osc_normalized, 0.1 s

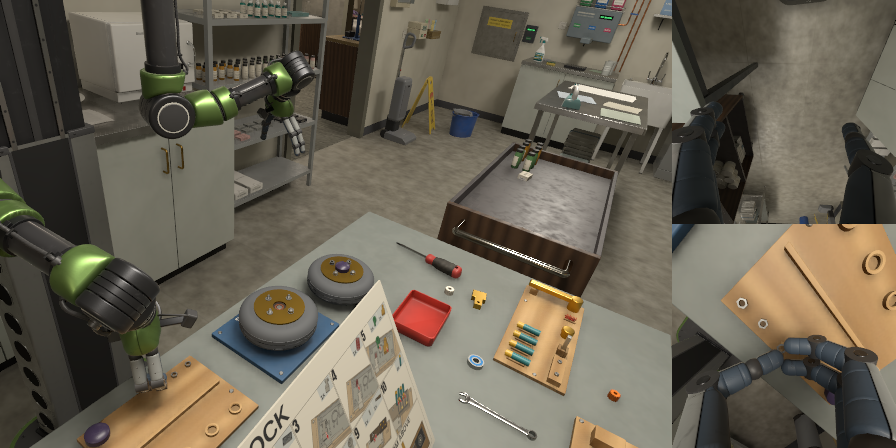R 408 -160 31, 13 2 -99, 74 -67 8, 0, tips 0 -9 128, 12 9 131, -12 4 129. L 167 550 193, 4 13 -99, -98 17 -1, 126, tips 0 75 145, 12 -74 147, -12 -74 147. Base. Camera 837 -486 648, -35 79 -50, 88 46 12

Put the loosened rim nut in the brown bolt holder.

[0.001, -0.001, -0.020, -0.014, 0.038, -0.004, 1.00, 0.000, 0.000, 0.000, 0.000, 0.000, 0.000, 0.000, 0.000, 0.000, 0.000, 0.000, 0.000, 0.000, 0.000, 0.000, -1.00, 0.000, 0.000, 0.000, 0.000, 0.000, 0.000, 0.000, 0.000, 0.000, 0.000, 0.000, 0.000]
